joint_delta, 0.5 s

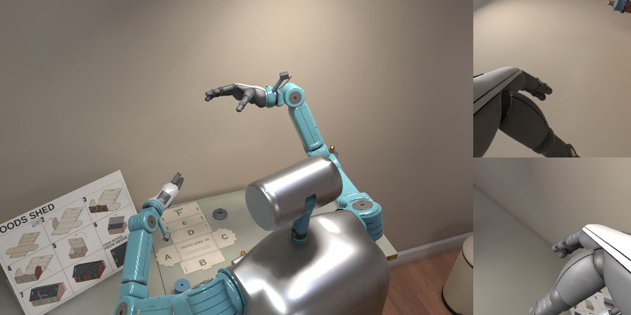R joints 72 24 -16 92 95 -65 75, 495 -82 1504, -28 96 6, 96 28 -4, 96, tips 15 -12 123, 21 106 124, 4 106 125. L joints 42 27 -37 91 75 -29 -58, 605 62 1125, 69 -37 -62, -15 77 -62, 96, tips 15 12 123, 21 -106 124, 4 -106 125. Torso joints 422. Base. Camera -534 577 2300, 64 -44 -64, -55 -83 2

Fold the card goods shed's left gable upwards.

R502500500499500500500500 L568483469430465197503500t500500500i500500500m500500500 T499 B500500500
